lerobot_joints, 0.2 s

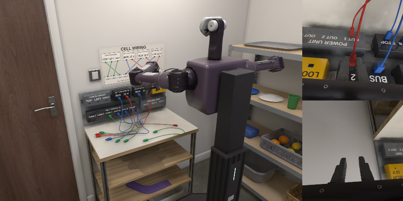R joints 78 102 -100 126 -19 -15 89, 486 -365 212, 75 15 -65, -19 98 0, 26. L joints 84 21 -84 73 -69 -31 133, 674 72 215, 53 -1 -85, 1 100 0, 12. Torso joints 787. Base. Camera -778 851 792, 81 -45 -36, -49 -87 -2
{"right_j1.pos": 77.8, "right_j2.pos": 102.4, "right_j3.pos": -100.3, "right_j4.pos": 126.2, "right_j5.pos": -19.1, "right_j6.pos": -14.9, "right_j7.pos": 88.5, "right_grip.pos": 23, "left_j1.pos": 83.6, "left_j2.pos": 20.9, "left_j3.pos": -84.1, "left_j4.pos": 73.0, "left_j5.pos": -68.9, "left_j6.pos": -30.6, "left_j7.pos": 133.4, "left_grip.pos": 11, "t1.pos": 786.8, "forward.pos": 0.0, "left.pos": 0.0, "turn_left.pos": 0.0}

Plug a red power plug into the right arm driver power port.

{"right_j1.pos": 77.8, "right_j2.pos": 102.4, "right_j3.pos": -100.3, "right_j4.pos": 126.2, "right_j5.pos": -19.1, "right_j6.pos": -14.9, "right_j7.pos": 88.5, "right_grip.pos": 23, "left_j1.pos": 83.8, "left_j2.pos": 19.6, "left_j3.pos": -84.1, "left_j4.pos": 69.3, "left_j5.pos": -67.7, "left_j6.pos": -29.8, "left_j7.pos": 131.0, "left_grip.pos": 0, "t1.pos": 786.8, "forward.pos": 0.0, "left.pos": 0.0, "turn_left.pos": 0.0}
